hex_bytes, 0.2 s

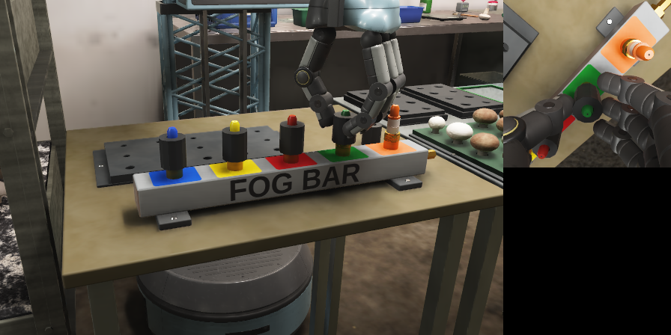R 130 184 626, 1 100 -1, 86 -2 -52, 28, tips 0 -26 176, 30 19 177, 0 25 179, -30 19 177. Camera 293, 0 39 92, 100 0 0

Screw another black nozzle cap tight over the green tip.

7FF8008008047F2CA3EA9800800800800800800800800800800800800
